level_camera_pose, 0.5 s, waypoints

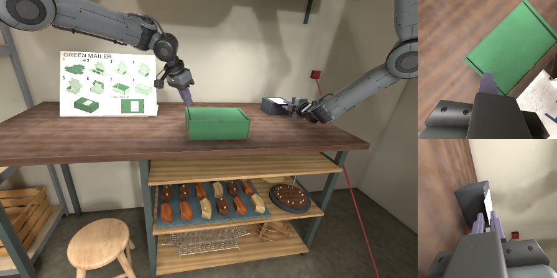R 416 260 1013, -22 11 97, -3 -99 10, 16. L -67 206 757, 31 90 31, 70 1 -72, 0. Base. Camera 336, 2 43 90, 100 -6 0
R604565503478511597497401510016 L483551439531590531570501428000 B500500500

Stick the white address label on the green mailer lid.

R603565507478511597497401511000
